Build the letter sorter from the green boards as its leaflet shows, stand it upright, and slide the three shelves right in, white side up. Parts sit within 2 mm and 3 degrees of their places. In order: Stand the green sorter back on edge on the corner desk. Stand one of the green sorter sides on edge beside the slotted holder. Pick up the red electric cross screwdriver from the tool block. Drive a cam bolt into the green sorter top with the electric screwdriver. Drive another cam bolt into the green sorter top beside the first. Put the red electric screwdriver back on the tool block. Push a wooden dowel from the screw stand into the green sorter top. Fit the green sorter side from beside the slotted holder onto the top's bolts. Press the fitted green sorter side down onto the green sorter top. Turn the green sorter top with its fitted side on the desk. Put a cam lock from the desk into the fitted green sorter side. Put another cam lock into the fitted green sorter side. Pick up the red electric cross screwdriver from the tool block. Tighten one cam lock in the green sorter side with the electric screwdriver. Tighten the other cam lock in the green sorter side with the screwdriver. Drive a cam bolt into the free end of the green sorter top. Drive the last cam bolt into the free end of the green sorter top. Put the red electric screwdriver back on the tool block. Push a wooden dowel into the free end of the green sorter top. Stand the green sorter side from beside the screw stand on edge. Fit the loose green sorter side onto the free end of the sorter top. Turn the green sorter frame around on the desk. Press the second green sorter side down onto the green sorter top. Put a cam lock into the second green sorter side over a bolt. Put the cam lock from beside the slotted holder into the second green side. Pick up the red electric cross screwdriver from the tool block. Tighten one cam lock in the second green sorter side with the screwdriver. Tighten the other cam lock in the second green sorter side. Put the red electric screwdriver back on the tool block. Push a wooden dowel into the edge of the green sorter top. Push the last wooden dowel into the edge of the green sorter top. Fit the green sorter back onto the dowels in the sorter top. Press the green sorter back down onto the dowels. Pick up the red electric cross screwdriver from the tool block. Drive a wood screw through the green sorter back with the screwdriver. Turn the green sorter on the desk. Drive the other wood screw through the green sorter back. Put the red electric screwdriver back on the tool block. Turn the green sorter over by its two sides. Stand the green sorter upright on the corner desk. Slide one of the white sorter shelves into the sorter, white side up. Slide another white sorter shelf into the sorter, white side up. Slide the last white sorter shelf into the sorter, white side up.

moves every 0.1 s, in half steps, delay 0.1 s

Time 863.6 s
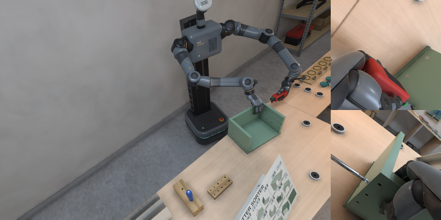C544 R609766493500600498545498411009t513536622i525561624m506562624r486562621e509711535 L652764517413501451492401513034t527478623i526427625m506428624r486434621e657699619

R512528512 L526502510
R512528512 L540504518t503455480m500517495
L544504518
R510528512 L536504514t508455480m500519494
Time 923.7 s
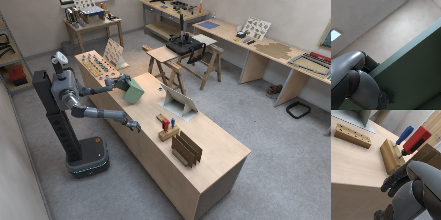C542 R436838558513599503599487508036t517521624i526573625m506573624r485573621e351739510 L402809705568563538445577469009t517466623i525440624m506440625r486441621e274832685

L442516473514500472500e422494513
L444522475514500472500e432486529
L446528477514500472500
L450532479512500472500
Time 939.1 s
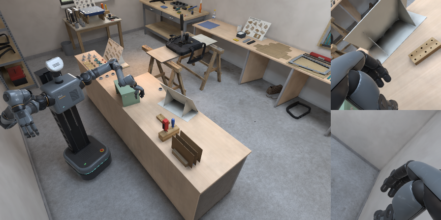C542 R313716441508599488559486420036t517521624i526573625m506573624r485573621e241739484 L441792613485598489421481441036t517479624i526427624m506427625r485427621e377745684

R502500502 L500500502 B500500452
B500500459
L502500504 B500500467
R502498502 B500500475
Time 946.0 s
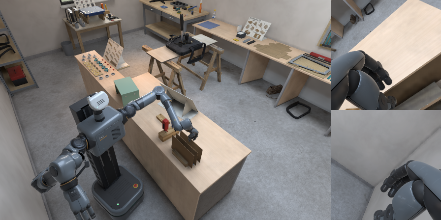C542 R425716333508599488558486420036t517521624i526573625m506573624r485573621e350739377 L556821514483598488423480439022t517472623i525434625m506434625r486434621e490750576

L498544500
L500532500
L500518500
hold
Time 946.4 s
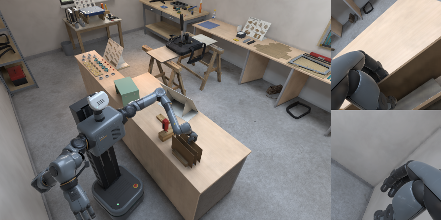C542 R425716333508599488558486420036t517521624i526573625m506573624r485573621e350739377 L555830514483598488423479439022t517472623i525434625m506434625r486434621e491753575

hold
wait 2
Lt500496501i500505500m500505500r500504500
hold
Lt500496500i499505500m500506500r500504500
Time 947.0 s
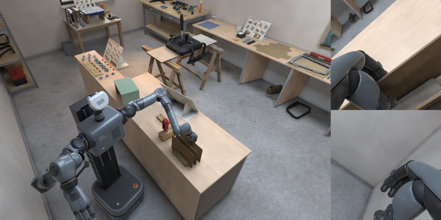C542 R425716333508599488558486420036t517521624i526573625m506573624r485573621e350739377 L555830514484598488423480439016t517469624i525437625m506437625r486437621e491753575

Lt500494500i499505500m500506500r500504500
Li499505500m500506500r500504500
Lt500495500i499506500m500506500r500504500
Lt500495500i499506500m500506500r500504500
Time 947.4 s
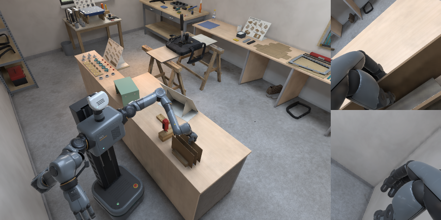C542 R425716333508599488558486420036t517521624i526573625m506573624r485573621e350739377 L555830514484598488423480439005t517464624i524442625m506443625r486441621e491753575

Lt500494500i499506500r500504500
Lt501490497i500505498m500503498r501508500
Lt503472487i499514493m500508495
Lt507458473i498523486m500513492
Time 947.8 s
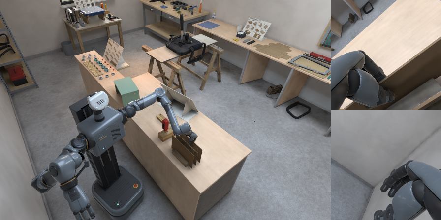C542 R425716333508599488558486420036t517521624i526573625m506573624r485573621e350739377 L555830514484598488423480439000t517461624i524447625m506446625r487447622e491753575

Lt508455469i498526484m500514491r501508496
L498498500t508455470i498527484m500516491r501510495
Li498527485
L498492500502498498500r501509496
L498482498506498496500
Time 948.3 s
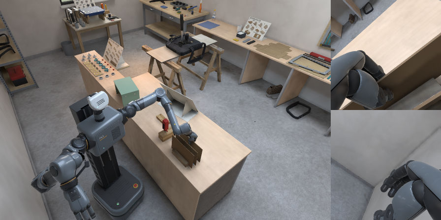C542 R425716333508599488558486420036t517521624i526573625m506573624r485573621e350739377 L555830514484598488423480440000t516460623i524447624m506447624r487447622e491753576

L498468498510498490500
L498460498512500484500
L496460498512500484500
L496468498510498488500
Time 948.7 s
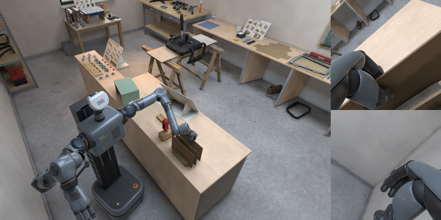C542 R425716333508599488558486420036t517521624i526573625m506573624r485573621e350739377 L555823514493600497421492439000t516460623i524447624m506447624r487447622e490751575

L500480498506498492500
hold
L500498500t509457472i498528484m500515492
hold
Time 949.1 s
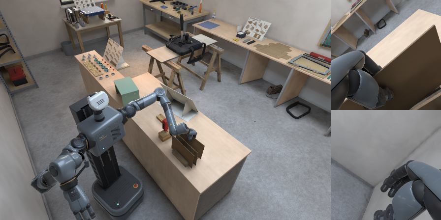C542 R425716333508599488558486420036t517521624i526573625m506573624r485573621e350739377 L555819514498600500422499438000t516459623i524446625m506447624r487449621e491751575

hold
hold
R510514510504494500500 L498494500
R522532520506488502500 L498488502
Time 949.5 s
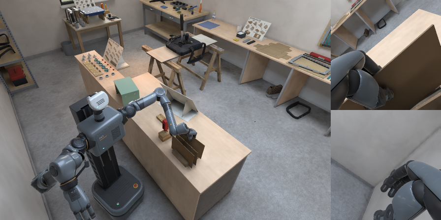C542 R425716333508599488558486420036t517521624i526573625m506573624r485573621e350739377 L555819514498600500422499438000t517459623i524446625m506448625r487449621e491751575

R536554532510480502500 L498484502
R548572543514474502500 L496480502
R551582551518472502500 L496474504
R551588555520472502500 L496468504
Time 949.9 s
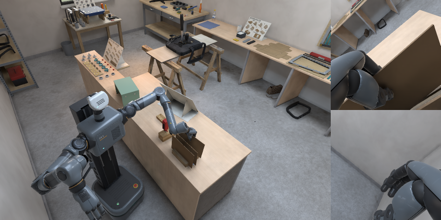C542 R434729342507600498571494430036t517521624i526573625m506573624r485573621e349746376 L555816514498600500422499438000t517459623i524446625m506448625r487449621e489749576

R549590555520474498500 L494464504
R547594555520476498500e490536498 L494460506
R541594556520478498500e488532500 L492456506
R539594556520480496500e490536500 L492454506
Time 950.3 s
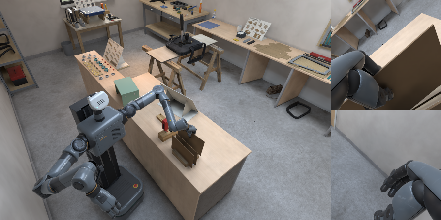C542 R445749354505599514584503445036t517521624i526573625m506573624r485573621e347753375 L554808516498600500422499438000t517459623i524446625m506448625r487449621e487745578

R539596556522482494500e498544498 L492452506t509457472r501508496
R539598556522484494500 L492452506
R537596556522486494500 L494452506
R533596558522488494500 L494452506
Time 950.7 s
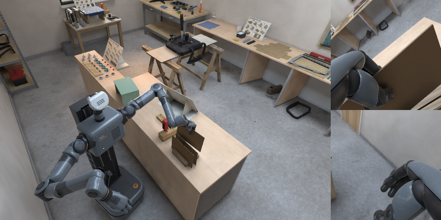C542 R453768366505596528590508457036t517521624i526573625m506573624r485573621e347761375 L552799517498600500422499438000t517459623i524446625m506448625r487450621e485742579

R529594562524488492500 L492452506
R527594566524490492500 L492452506
R523592572526492492500 L492452506
R521590576526492492500 L492452506
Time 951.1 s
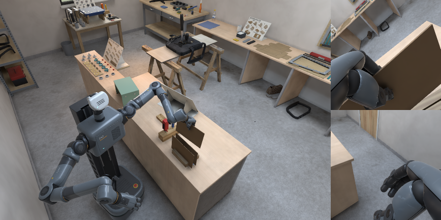C542 R460789380506589545594510467036t517521624i526573625m506573624r485573621e347773376 L550788518498600500422499438000t517460623i524446625m506448625r487450621e483739580

R519586580528492490500 L492454506
R515582582528494490500 L492452506
R511580586528498490500 L492452508
R509578590530500490500 L492452506
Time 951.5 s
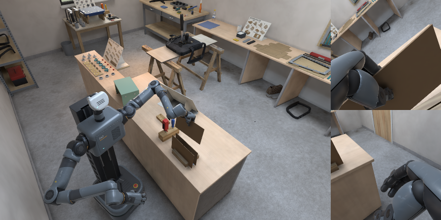C542 R464808398508577563596511475036t517521624i526573625m506573624r485573621e347786380 L549778519498600500422499438000t517460623i524446625m506448625r487450621e481737581

R509574588532502490500 L492454506
R511576590534502490500 L494454506
R517580588534506490500 L494458506
R521584584536510492500 L494462504
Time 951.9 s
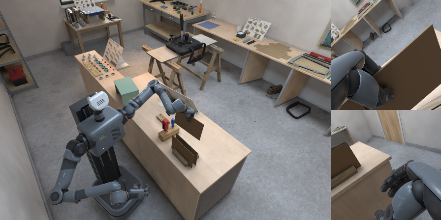C542 R466824419513558580597510477036t517521624i526573625m506573624r485573621e346801388 L547768520498600500422499438000t517460623i524446625m506448625r487450621e480736581

R527586580536512492500 L496466504
R533588576538514492500 L496472504
R535584566536516494500 L496478502
R535576556532516496500 L496480502
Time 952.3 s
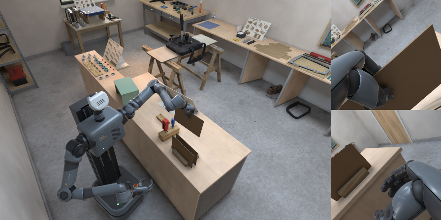C542 R474845439524529593595513471036t517521624i526573625m506573624r485573621e349820405 L546760522498600500422499438000t517460623i524446625m506448625r487450621e480735581

R528558540524514498500 L498484502
R518538524516510500500 L498490502
R508518510508504500500
R502506502
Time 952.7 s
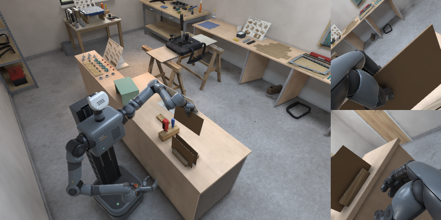C542 R480855447532513594592517466036t517521624i526573625m506573624r485573621e353826414 L546757522498600500422499438000t517460623i524446625m506448625r487450621e480735581

L500498500
hold
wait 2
B499500500
B494500501
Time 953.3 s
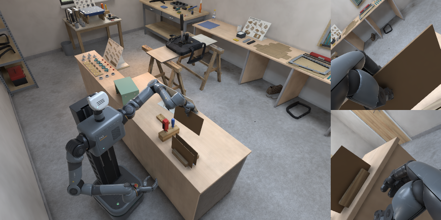C542 R480855447532513594592517466036t517521624i526573625m506573624r485573621e353826414 L546757522498600500422499438000t517460623i524446625m506448625r487450621e480735581

L498498500 B487500502
B481500502
B475500503
B468500504
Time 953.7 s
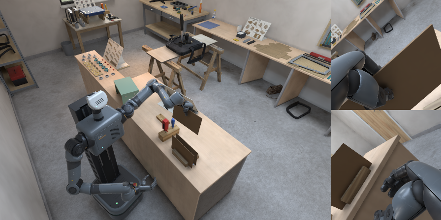C542 R476855451532513594593517466036t517521624i526573625m506573624r485573621e350826417 L542757525498600500422499437000t517460623i524446625m506448625r487450621e476735584

Li498529483m500514492r501508495 B462500505
B457500506
B452500506
B447500507
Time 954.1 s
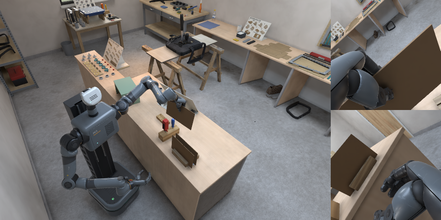C542 R462855464531513594593517468036t517521624i526573625m506573624r485573621e334826430 L527757540498600500423499436000t517460623i524446625m506448624r487451620e458735599

Lr500506497 B442500507
B439499508
B436499508
B433499507
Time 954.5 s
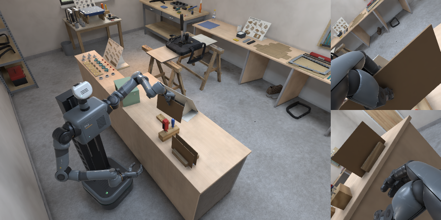C542 R443855482528513595594517470036t517521624i526573625m506573624r485573621e315826445 L505757559498600500425499434000t517460623i524446625m506448624r487451620e434735618

B431500506
B430499507
B428499509
B428499509
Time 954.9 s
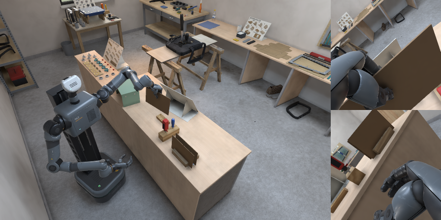C542 R422855499527513596594517472036t517521624i526573625m506573624r485573621e298826458 L483757578498600500426499433000t517460623i524446625m506448624r487451620e414735633

B429499507
B430499508
B430500507
R500500500 B433500506
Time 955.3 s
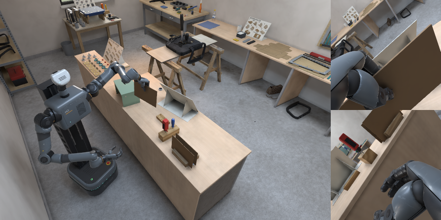C542 R397855520524513596595517474036t517521624i526573625m506573624r485573621e274826476 L456757601498600500428499431000t517460623i524446625m506448624r487451620e386735653

B436500508
B439499509
B443499508
B448500505
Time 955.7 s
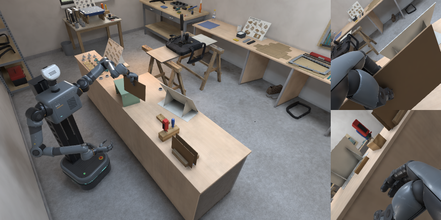C542 R371855540521513597596517477036t517521624i526573625m506573624r485573621e248826494 L428757622498600500430499429000t517460623i524446625m506448624r487451620e354735675

B452500503
B457500504
B462500506
B468500505
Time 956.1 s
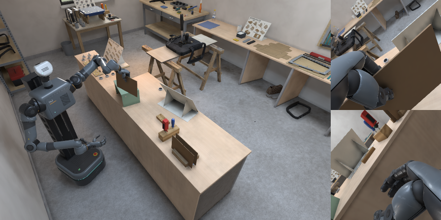C542 R355855552520513597596517478036t517521624i526573625m506573624r485573621e232826504 L410757635498600500431499428000t517460623i524446625m506448624r487451620e336735686

Lt509458473 B475500504
B481500502
B488500501
B494500501
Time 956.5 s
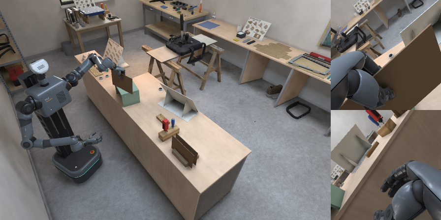C542 R346855559519513597596517479036t517521624i526573625m506573624r485573621e225826508 L401757642498600500431499427000t518460623i524446625m506448624r487451620e328735691

B499500505
B500500514
B500500527
L498498504 B500500540
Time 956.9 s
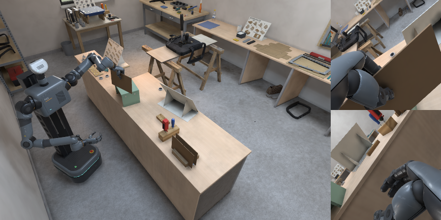C542 R347855561517513598597517481036t517521624i526573625m506573624r485573621e228826508 L399757646498600500433499426000t518460623i524446625m506448624r487451620e324735695

R498498504 L496498506 B500500551
R500500504 L498500504 B500500560
L500500502 B500500567
B500500572
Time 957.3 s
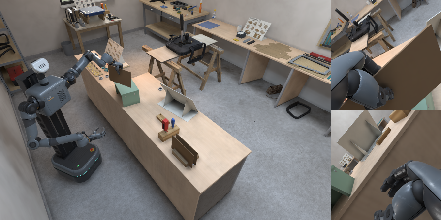C542 R351855577503513599598517495036t517521624i526573625m506573624r485573621e240826507 L391757668498600500444499417000t518460623i524446625m506448624r487451620e311735704

L498498502 B500500575
B501500576
B500500575
B500500572
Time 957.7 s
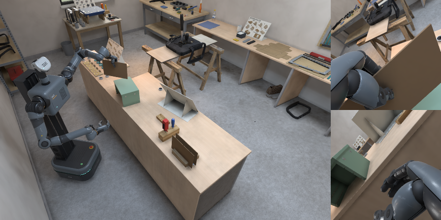C542 R353855602481513597597517517036t517521624i526573625m506573624r485573621e261826510 L372757700498600499464499407000t518460623i524446625m506448624r487451620e286735717

B500500566
B500500559
B500500549
L500498496 B500500537
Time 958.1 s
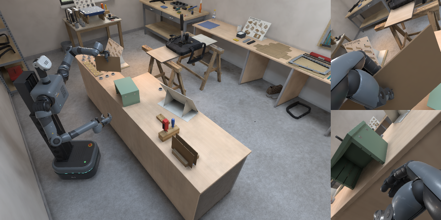C542 R350855627460513591591517538036t517521624i526573625m506573624r485573621e282826517 L347757727498600499485498401000t518460623i524446625m506448624r487451620e257735725

L502498496 B500500526
B500500514
R500500496 L504498496
Lt507458473i497530482
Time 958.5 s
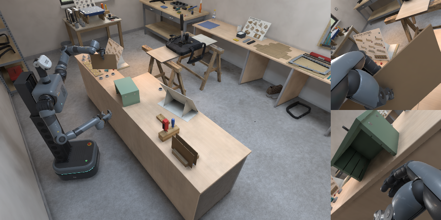C542 R348855634454513588588517544036t517521624i526573625m506573624r485573621e286826519 L338757733498600499492498400000t518460623i524446625m506448624r487451620e250735726

hold
hold
hold
L518492498502506496500
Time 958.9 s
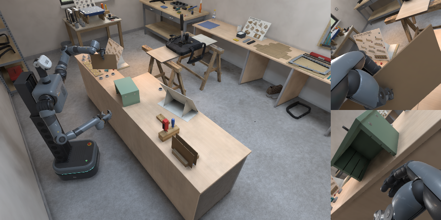C542 R348855634454513588588517544036t517521624i526573625m506573624r485573621e286826519 L339757733498600499492499400000t517460623i524446625m506448624r487451620e251735726

L540484496506512490500
R502500498 L566474495510520482500
L588468493512528476500
L600462491514532472500
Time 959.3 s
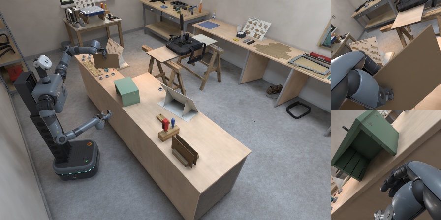C542 R348855634454513588588517544036t517521624i526573625m506573624r485573621e286826519 L350753732508600504481505402000t517460623i524446625m506448624r487451620e259738727

R502500500 L606460489516532470500
L608458487516534468500
R502500498 L606458483516534466500
L604458479518534464500e532514496
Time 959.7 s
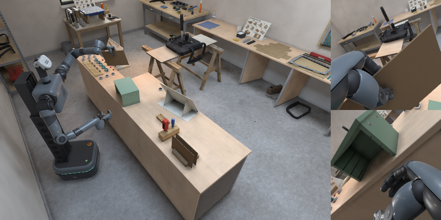C542 R348855634454513588588517544036t517521624i526573625m506573624r485573621e286826519 L374744730531595510460523411000t517460623i524446625m506448624r487451620e270743727

L602458475518534462500
R502500500 L598456467518534458500
R502500498 L594456457518534456500
R502498498 L589458445521534454500
